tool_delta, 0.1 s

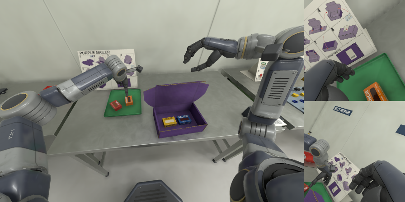R 146 172 370, -53 81 25, -63 -57 52, 26, tips 15 26 124, 21 68 125, 4 68 125, -13 69 122, -28 71 109. L -163 400 510, 0 100 0, 27 0 -96, 95, tips 15 8 124, 21 -102 125, 4 -102 125, -13 -102 122, -28 -101 104. Base. Head -6 45. Camera 1332, 0 70 71, 100 0 0

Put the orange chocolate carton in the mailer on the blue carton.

R500500500500500500499t500500500i500500500m500500500r500500500l500500500 L502496525500500500500t500500500i500501500m500500500r501500500l500501500 B500500500 E501500
